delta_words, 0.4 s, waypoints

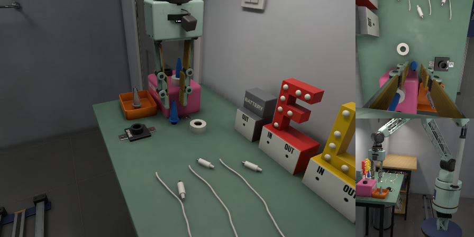R -11 280 581, 0 100 0, -94 0 -34, 38. Camera 369, 0 51 86, 100 1 0

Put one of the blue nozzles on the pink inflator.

R down 46 tipaway 0 open 1
